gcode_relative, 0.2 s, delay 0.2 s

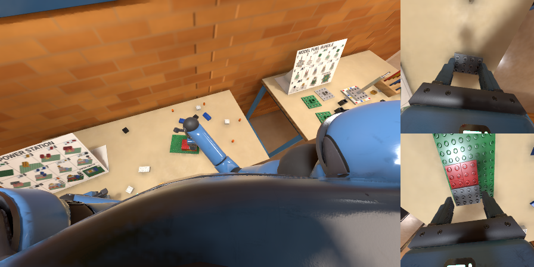R 401 -37 813, 0 0 -100, 96 -27 0, 66. L 181 499 774, 0 0 -100, -99 -17 0, 56. Base. Camera 90 -13 1582, 42 -9 -90, -22 -98 0

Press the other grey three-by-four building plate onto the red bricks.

T1 G91 G1 X28.0 Y-32.8 Z5.6 A0.1 B-0.1 C13.9 S70.3
T2 G91 G1 X37.0 Y-36.1 Z8.9 A0.1 B0.1 C-2.4 S46.7
